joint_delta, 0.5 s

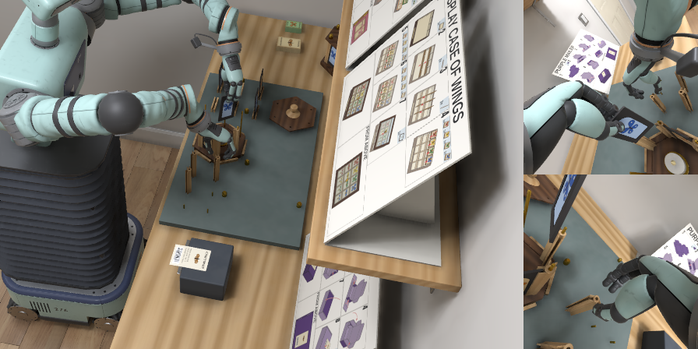R joints 128 49 -117 116 85 -66 125, 516 -84 953, -1 1 -100, 100 -7 -1, 28, tips 13 19 104, 20 59 105, 5 59 105. L joints 93 51 -56 98 112 -78 36, 527 23 1059, -4 -8 -100, -56 83 -4, 0, tips 13 -31 105, 20 -44 105, 5 -43 106. Torso joints 203. Base. Camera 636 -1214 2199, 0 65 -76, 99 10 9

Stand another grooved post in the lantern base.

R500499500498504500499501t500500500i500501500m500500500 L478464507466501515432501t501496499i500502499m500502499 B500500500
